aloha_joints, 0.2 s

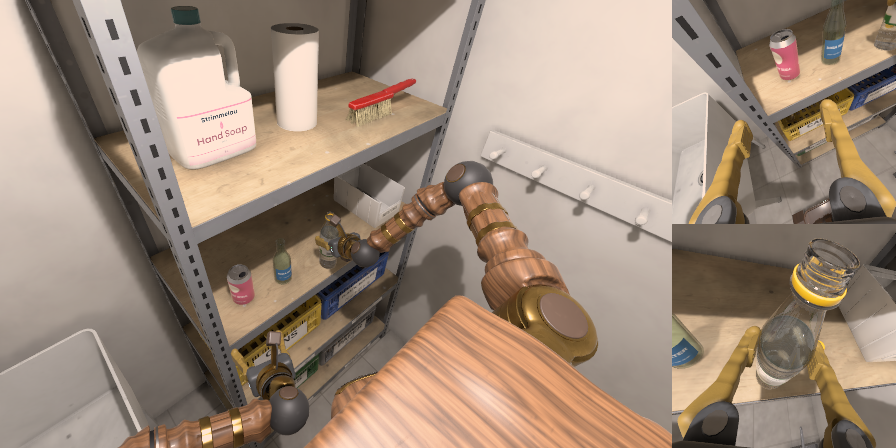R joints 101 45 31 100 1 52 135, 595 -381 117, 84 -22 -50, -25 -97 0, 56. L joints 68 17 67 118 -6 87 105, 436 -17 120, 85 -23 -47, -26 -96 0, 85. Torso joints 621. Camera 75 142 836, 51 -54 -67, -69 -72 6
[1.193, 0.298, 1.161, 2.054, -0.101, 1.520, 1.826, 0.85, 1.765, 0.792, 0.539, 1.738, 0.013, 0.904, 2.353, 0.56, 0.621]

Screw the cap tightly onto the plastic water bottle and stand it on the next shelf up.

[1.193, 0.298, 1.162, 2.054, -0.101, 1.519, 1.826, 0.85, 1.762, 0.791, 0.540, 1.735, 0.011, 0.903, 2.355, 0.53, 0.621]
